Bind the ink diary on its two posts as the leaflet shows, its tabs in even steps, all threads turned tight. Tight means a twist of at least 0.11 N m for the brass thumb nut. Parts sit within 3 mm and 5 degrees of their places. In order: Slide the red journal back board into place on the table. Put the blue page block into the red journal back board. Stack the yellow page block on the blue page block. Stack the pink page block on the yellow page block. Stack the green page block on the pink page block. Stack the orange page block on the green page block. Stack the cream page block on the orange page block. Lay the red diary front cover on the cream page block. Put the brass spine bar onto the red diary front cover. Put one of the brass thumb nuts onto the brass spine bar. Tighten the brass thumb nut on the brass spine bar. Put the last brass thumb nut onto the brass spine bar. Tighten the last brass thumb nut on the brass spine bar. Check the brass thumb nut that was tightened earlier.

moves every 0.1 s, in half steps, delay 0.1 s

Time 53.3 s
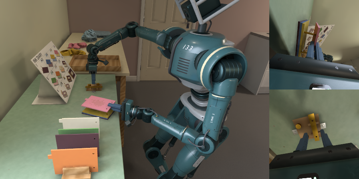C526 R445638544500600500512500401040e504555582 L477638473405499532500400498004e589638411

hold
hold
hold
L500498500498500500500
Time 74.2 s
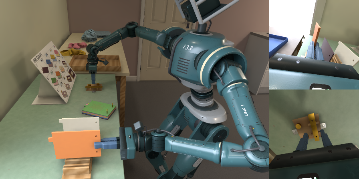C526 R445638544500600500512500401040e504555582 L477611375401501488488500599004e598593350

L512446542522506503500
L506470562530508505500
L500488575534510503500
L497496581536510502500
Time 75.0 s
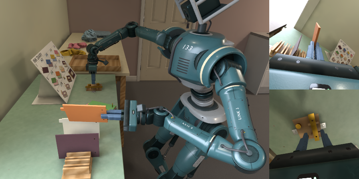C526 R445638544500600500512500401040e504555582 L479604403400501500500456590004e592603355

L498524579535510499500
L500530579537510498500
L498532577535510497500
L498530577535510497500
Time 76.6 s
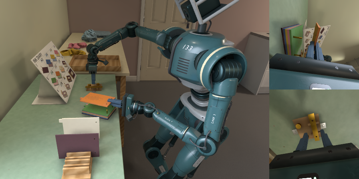C526 R445638544500600500512500401040e504555582 L477631471405500530501400504004e589638410

L499528518509502497500e495500505
L499520506e496500497
L500508500e497500495
L500504498
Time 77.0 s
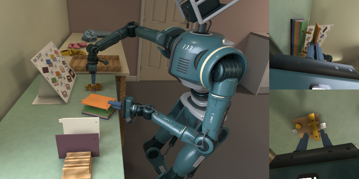C526 R445638544500600500512500401040e504555582 L477635473405500531500400500004e588638410

hold
R500500500
hold
L500500500
L500504500
L500508500498500500500
L502508500
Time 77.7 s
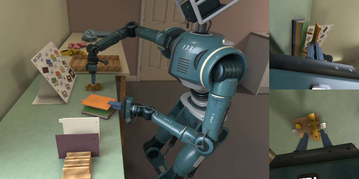C526 R445638544500600500512500401040e504555582 L477636473405500531500400500004e588638410

L502510500
L500510500
L500510500
L500510500e495498491
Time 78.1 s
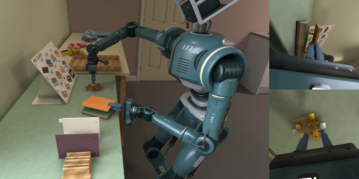C526 R445638544500600500512500401040e504555582 L477638473405501531499400501004e589639411

L500510500e492498489
L500508500e499498496
L500508500e502500500
L500508500e499500496
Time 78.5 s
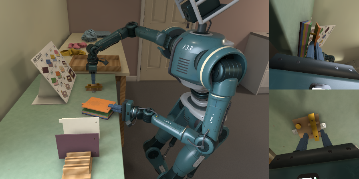C526 R445638544500600500512500401040e504555582 L477640473405501531499400501004e588638410

L500506500
hold
L500500500
hold
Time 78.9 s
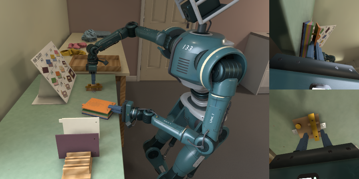C526 R445638544500600500512500401040e504555582 L477641473405501531499400501004e588638410

hold
L500500500500502500510
L500500500500502500509
L500500500500500500500
L500504500
hold
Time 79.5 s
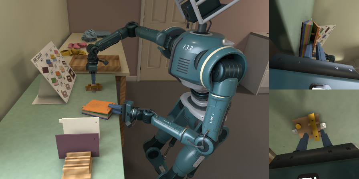C526 R445638544500600500512500401040e504555582 L477641473405501531500400501013e588638409

L500502500
L507500497
L517498495
L528494488498498500500
L533490483491498503500
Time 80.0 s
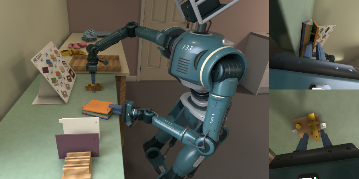C526 R445638544500600500512500401040e504555582 L480641472405501531499400501013e591638407

L530486478483496505509
L524480474475492506500
L515478468470490509500
L508482463466490509500
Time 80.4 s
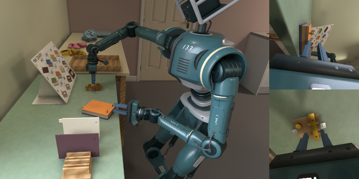C526 R445638544500600500512500401040e504555582 L485638468404502528502401513022e594637403

L503488458466490509500
L497494455466490509500
L495498455466490509500
L493498454465490507500
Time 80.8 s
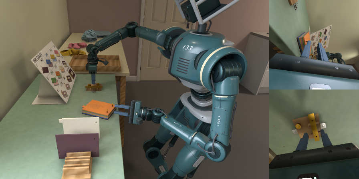C526 R445638544500600500512500401040e504555582 L486635457402501520507409541022e595635396

L493500452465490505500
L493500452465490505500
L495500453465490505500e495486469
L495500453465490505500
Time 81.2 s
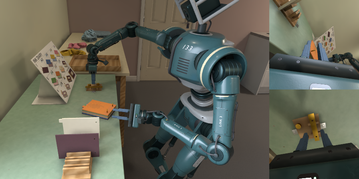C526 R445638544500600500512500401040e504555582 L485635447401501512507424564022e594633389

L495502453465490505500
L493500452465490503500
L493500452465490503500
L495500455465490503500
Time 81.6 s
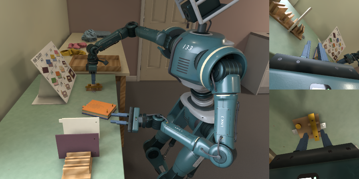C526 R445638544500600500512500401040e504555582 L483634437400501505504444583022e594630384

L495502457465490501500
L492500458466490499500
L490500462464490498500
L489500470464490498500
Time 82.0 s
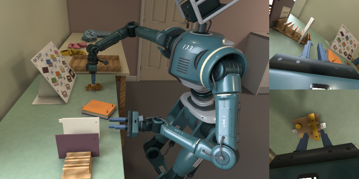C526 R445638544500600500512500401040e504555582 L482635428400501498498464593022e593628381

L490500472466490499500
L490500474468490499500
L489502478472492498500
L492502485480494497500
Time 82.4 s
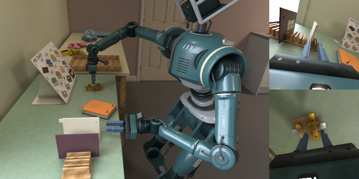C526 R445638544500600500512500401040e504555582 L480635421400500490490493599022e591627379

L497500491490496498500
L498498498496498499500
hold
L500500500
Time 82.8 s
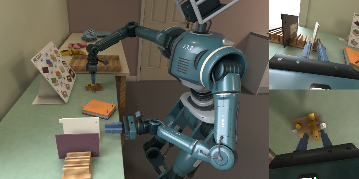C526 R445638544500600500512500401040e504555582 L479635420401501488488500599022e590627379

hold
L494500499
L482500499498500500500
L470498497
L460500496498500500500
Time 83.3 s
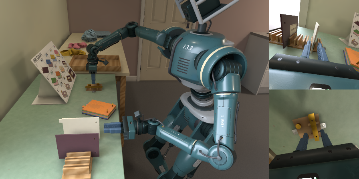C526 R445638544500600500512500401040e504555582 L476635420401500488488501599022e587627379

L460500498
L470500497
L482500499
hold
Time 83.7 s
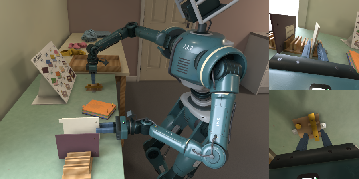C526 R445638544500600500512500401040e504555582 L469634419401500488488501599022e583628381

L498500500
L500500498500500500478
hold
hold
